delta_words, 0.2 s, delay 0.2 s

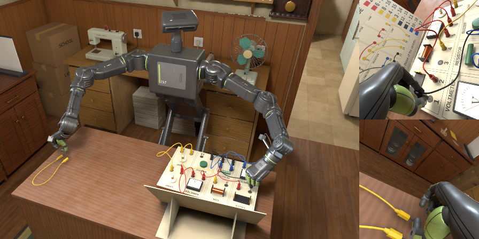R -601 1009 1135, 0 100 0, -86 0 51, 13, tips 18 27 107, 18 66 108, 7 43 74, -10 40 66, -21 39 59. L 327 962 878, 0 100 3, 91 -1 42, 1, tips 13 -35 124, 16 -55 126, 6 -45 62, -10 -43 56, -22 -42 51. Base. Camera 1827, 1 58 82, 100 -1 0

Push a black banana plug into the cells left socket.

R right 0 open 1t500500500i500500500m500500499r500500500l501500499 L left 1 down 6 near 1 tipaway 0 close 1t504476490i505526488m500500500r500500500l500500500 B500500500
